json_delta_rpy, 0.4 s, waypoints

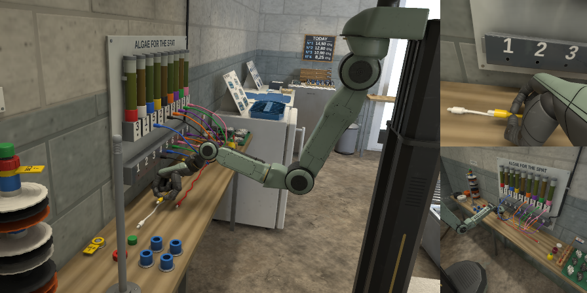R 705 73 787, 14 45 -88, 96 -27 2, 0, tips 22 40 129, 26 60 130, 9 54 76, -13 52 67. Camera 252 1183 1400, 20 -93 -31, -97 -23 5

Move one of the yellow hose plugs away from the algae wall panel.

{"arm": {"position": {"x": -37.6, "y": 28.9, "z": -6.5}, "rotation": {"roll": 0.2, "pitch": 0.4, "yaw": 16.5}, "thumb": {"thumb_x": 1.0, "thumb_y": 11.3, "thumb_z": -5.0}, "index": {"index_x": 1.3, "index_y": -10.0, "index_z": -6.9}, "middle": {"middle_x": 0.0, "middle_y": 0.0, "middle_z": -0.1}, "ring": {"ring_x": 0.0, "ring_y": 0.1, "ring_z": -0.1}}}
